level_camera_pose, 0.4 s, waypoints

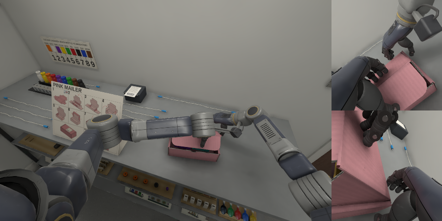R 252 612 498, -9 99 8, -75 -12 65, 60, tips 15 9 124, 21 84 125, 4 84 125, -12 85 122, -28 87 109. L 163 528 390, 5 100 1, -28 2 -96, 69, tips 15 -9 124, 21 -93 125, 4 -93 125, -12 -85 122, -27 -83 110. Base. Head 16 43. Camera 1526, 0 68 73, 100 0 0
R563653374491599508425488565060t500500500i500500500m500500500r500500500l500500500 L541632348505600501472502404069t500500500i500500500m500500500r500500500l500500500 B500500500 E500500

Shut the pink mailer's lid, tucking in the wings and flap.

L541636348513596525473528408057t501494500i500506501m500504500l500495500
